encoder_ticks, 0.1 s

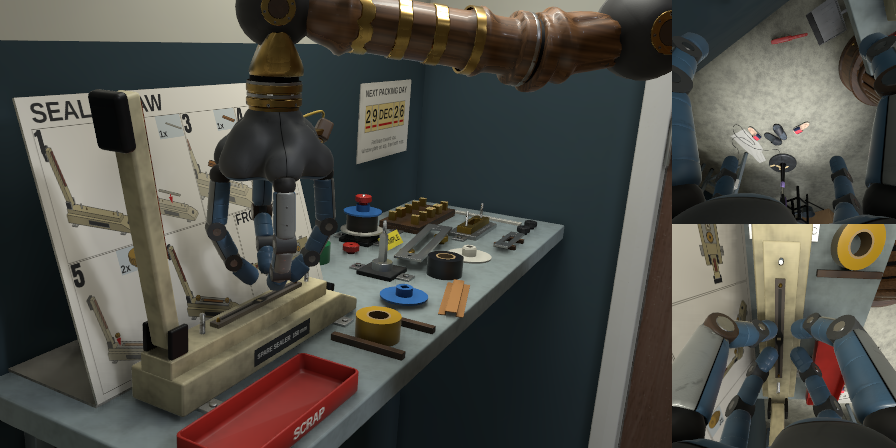R joints -19 9 -8 88 1 -97 -97, 557 -17 101, 0 -1 -100, -56 83 -1, 29, tips 0 -24 178, 24 0 179, 0 25 179, -25 0 179. L joints -31 51 80 91 -50 -98 37, 679 409 284, 0 0 -100, 0 -100 0, 195, tips 0 110 179, 110 0 179, 0 -110 179, -110 0 179. Torso joints 698. Base. Camera 270 694 365, 28 -92 -26, -95 -30 5
1834,2149,1959,3047,2054,946,941,29,0,-24,178,24,0,179,0,25,179,-25,0,179,1697,2624,2958,3081,1477,932,2465,195,0,110,179,110,0,179,0,-110,179,-110,0,179,698,0,0,2048

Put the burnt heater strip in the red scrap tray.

1827,2164,1958,3021,2061,963,969,29,0,-24,178,24,0,180,0,25,179,-25,0,179,1697,2624,2958,3082,1477,931,2464,195,0,110,179,110,0,179,0,-110,179,-110,0,179,698,0,0,2048
